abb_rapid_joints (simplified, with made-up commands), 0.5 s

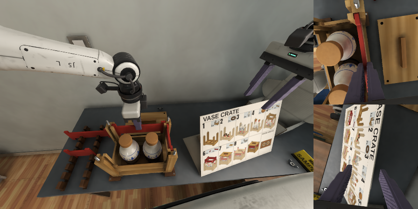R joints 147 82 -122 112 106 -110 -63, 340 -420 328, 0 0 -100, 100 6 0, 60. L joints 115 11 -114 100 -68 69 -18, 405 7 197, 1 0 -100, 99 -14 1, 7. Torso joints 390. Base. Head -12 46. Camera 149 -17 580, 68 -15 -72, -21 -98 0
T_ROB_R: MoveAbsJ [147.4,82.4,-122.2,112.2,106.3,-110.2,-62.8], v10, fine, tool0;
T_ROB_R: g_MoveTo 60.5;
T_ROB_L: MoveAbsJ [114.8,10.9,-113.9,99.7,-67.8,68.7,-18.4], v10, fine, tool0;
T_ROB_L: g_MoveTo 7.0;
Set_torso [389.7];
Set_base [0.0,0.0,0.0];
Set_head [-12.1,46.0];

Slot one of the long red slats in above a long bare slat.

T_ROB_L: MoveAbsJ [114.4,10.9,-114.3,99.8,-68.4,68.2,-18.2], v10, fine, tool0;
T_ROB_L: g_MoveTo 18.0;
Set_base [0.0,-0.1,0.0];
